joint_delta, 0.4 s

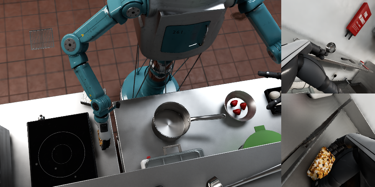R joints 9 56 -33 92 25 -40 35, 430 -421 14, 1 -12 -99, 100 0 1, 83, tips 15 -2 124, 21 95 125, 4 96 125. L joints 63 29 -15 98 87 -64 62, 507 103 617, -12 -98 -16, -98 14 -14, 96, tips 15 12 123, 21 -106 124, 4 -106 125. Torso joints 494. Camera 761 -445 1461, -34 16 -93, 20 97 9

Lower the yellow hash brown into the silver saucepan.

R502523501531515478508480t501517501i500490501m500494500 L499501500501500500500500
